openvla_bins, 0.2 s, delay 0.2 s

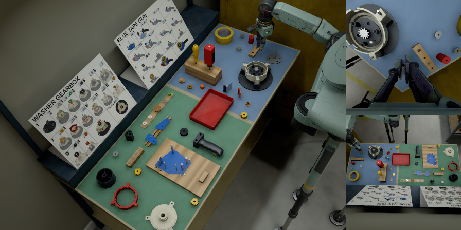R 456 -360 1734, 10 58 81, -27 -77 58, 6. Base. Camera 1343, -10 -59 -80

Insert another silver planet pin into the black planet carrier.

120 158 105 133 160 172 0 128 128 128
